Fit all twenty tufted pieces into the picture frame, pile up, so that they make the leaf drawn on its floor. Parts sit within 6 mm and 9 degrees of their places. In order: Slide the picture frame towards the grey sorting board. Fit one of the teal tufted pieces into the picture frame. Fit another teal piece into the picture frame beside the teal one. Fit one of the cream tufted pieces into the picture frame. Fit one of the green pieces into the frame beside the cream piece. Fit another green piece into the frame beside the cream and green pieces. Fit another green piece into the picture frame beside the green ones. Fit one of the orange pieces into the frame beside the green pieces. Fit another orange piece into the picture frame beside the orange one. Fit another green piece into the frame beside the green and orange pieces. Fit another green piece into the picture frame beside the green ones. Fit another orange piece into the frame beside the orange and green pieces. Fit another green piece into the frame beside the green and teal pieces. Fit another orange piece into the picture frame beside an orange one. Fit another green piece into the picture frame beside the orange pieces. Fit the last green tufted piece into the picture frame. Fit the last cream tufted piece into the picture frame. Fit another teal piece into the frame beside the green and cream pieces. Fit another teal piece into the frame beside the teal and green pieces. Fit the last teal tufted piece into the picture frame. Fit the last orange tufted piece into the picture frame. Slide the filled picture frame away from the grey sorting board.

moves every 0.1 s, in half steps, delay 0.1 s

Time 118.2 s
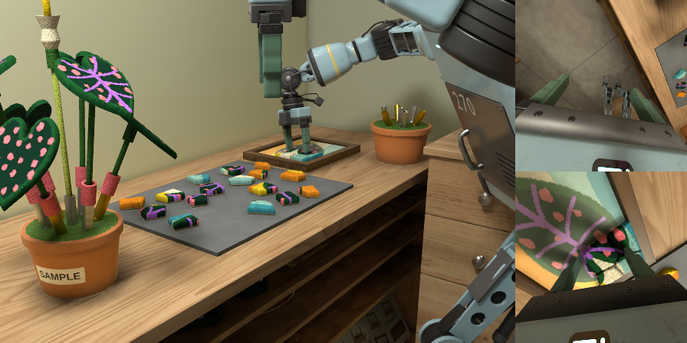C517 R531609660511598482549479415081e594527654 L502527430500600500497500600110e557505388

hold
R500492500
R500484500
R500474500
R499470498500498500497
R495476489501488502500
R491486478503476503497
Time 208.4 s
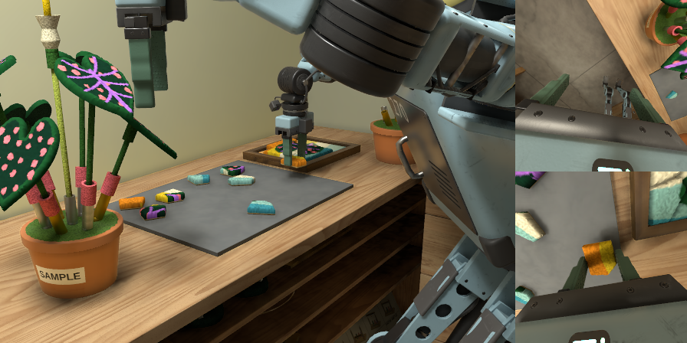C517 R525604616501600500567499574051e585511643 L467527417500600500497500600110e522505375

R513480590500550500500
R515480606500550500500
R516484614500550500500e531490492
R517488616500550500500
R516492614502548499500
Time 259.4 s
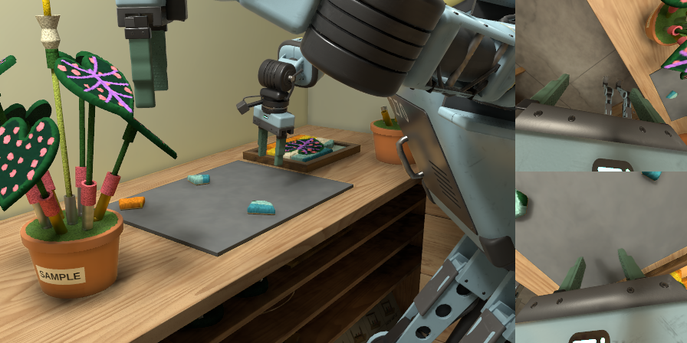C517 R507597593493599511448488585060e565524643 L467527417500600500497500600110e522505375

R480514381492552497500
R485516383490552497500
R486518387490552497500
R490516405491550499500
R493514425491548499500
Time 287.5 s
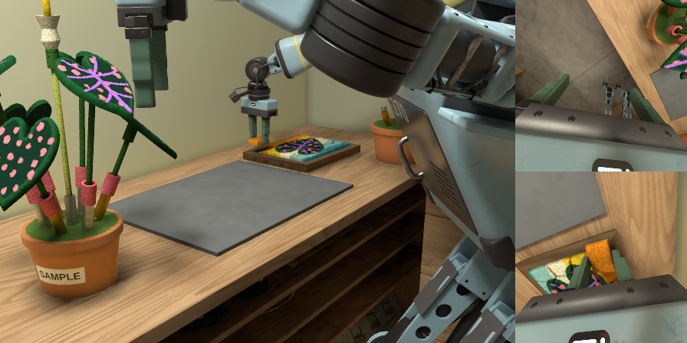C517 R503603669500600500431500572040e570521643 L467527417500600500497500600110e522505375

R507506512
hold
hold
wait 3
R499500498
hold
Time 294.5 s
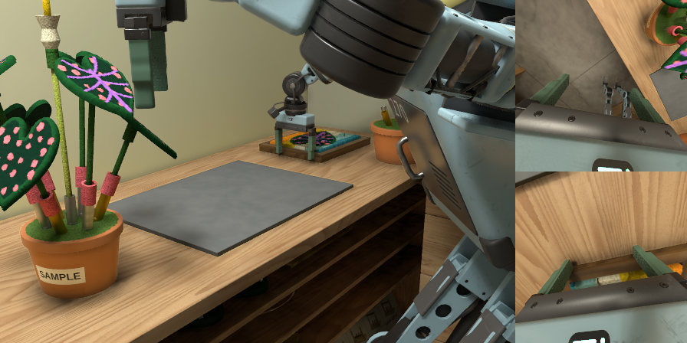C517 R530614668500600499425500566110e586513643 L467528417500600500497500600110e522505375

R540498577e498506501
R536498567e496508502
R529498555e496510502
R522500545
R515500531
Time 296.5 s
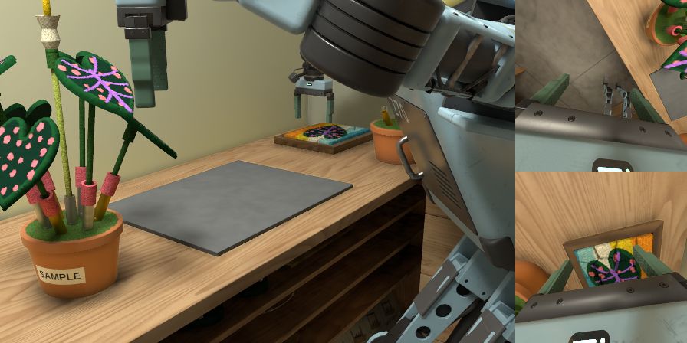C517 R547590697500600500425500566110e592509641 L467527417500600500497500600110e522505375

R540414546
R538418545
R537422543
R532434537
R525448529
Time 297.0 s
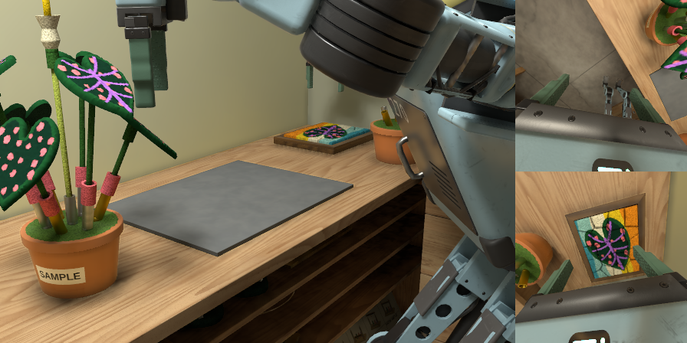C517 R557568709500600500425500566110e593507641 L467527417500600500497500600110e522505375

R516464519
R511480511
R505490507
hold
hold
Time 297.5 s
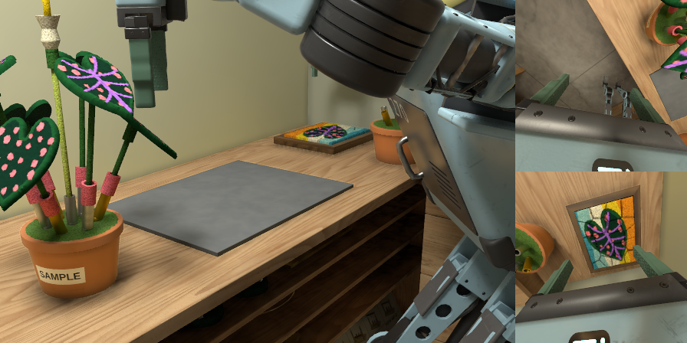C517 R560561713500600500425500566110e589506641 L467527417500600500497500600110e522505375

hold
hold
hold
hold
hold
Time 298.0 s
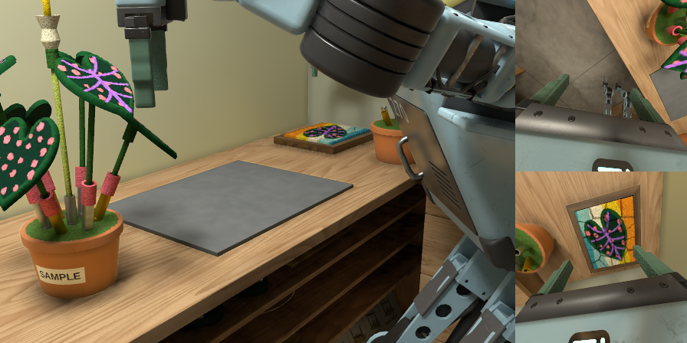C517 R560561713500600500425500566110e589506641 L467527417500600500497500600110e522505375

hold
hold
hold
hold
hold
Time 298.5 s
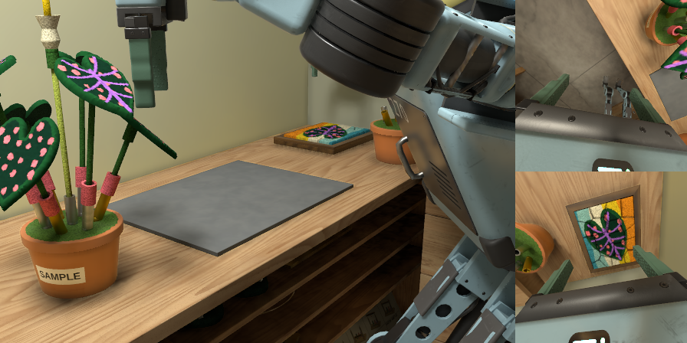C517 R560561713500600500425500566110e589506641 L467527417500600500497500600110e522505375

done
